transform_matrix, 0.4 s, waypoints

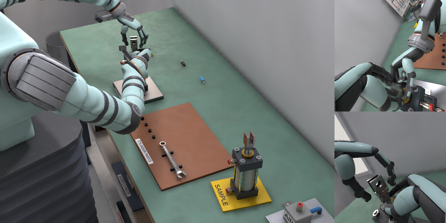R 525 174 184, 8 95 -31, 100 -8 0, 6, tips 13 27 104, 13 53 105, 5 38 53. L 525 175 220, 0 0 -100, -65 76 0, 40, tips 13 -13 104, 18 -66 106, 3 -66 105. Base. Camera -271 -1055 1066, 47 62 -62, 78 -62 -3
right matrix: 0.025 0.996 0.080 0.525 0.310 -0.084 0.947 0.174 0.951 0.001 -0.311 0.184; gripper: 0.006; thumb: 0.013 0.027 0.104; index: 0.013 0.053 0.105; middle: 0.005 0.038 0.053
left matrix: -0.757 -0.653 -0.004 0.525 -0.654 0.757 0.000 0.175 0.003 0.003 -1.000 0.220; gripper: 0.040; thumb: 0.013 -0.013 0.104; index: 0.018 -0.066 0.106; middle: 0.003 -0.066 0.105
base: 0.000 0.000 0.000

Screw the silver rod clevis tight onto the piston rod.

right matrix: 0.025 0.996 0.081 0.525 0.310 -0.084 0.947 0.174 0.950 0.001 -0.311 0.184; gripper: 0.000; thumb: 0.015 0.044 0.098; index: 0.016 0.036 0.099
left matrix: -0.025 -1.000 -0.003 0.527 -1.000 0.025 -0.010 0.174 0.010 0.003 -1.000 0.220
base: 0.000 0.000 0.001
